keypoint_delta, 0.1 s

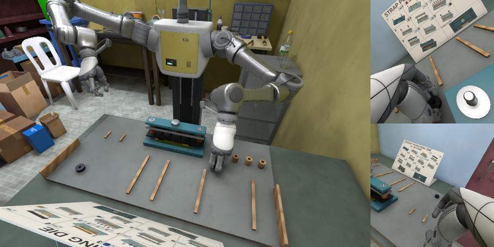R -329 365 645, 33 94 -9, -10 -6 -99, 16, tips 16 28 122, 17 74 124, 7 47 80, -11 44 71. L 113 488 396, 0 100 1, 19 -1 98, 24, tips 15 -28 134, 26 -68 136, 6 -69 135, -11 -43 72. Base. Camera 517, 1 63 78, 100 -2 0

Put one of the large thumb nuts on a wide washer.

Ri500500500m500500500r500500500 L500500500497501485503500515t501491498i499505499m500502499r500500498 B500500500
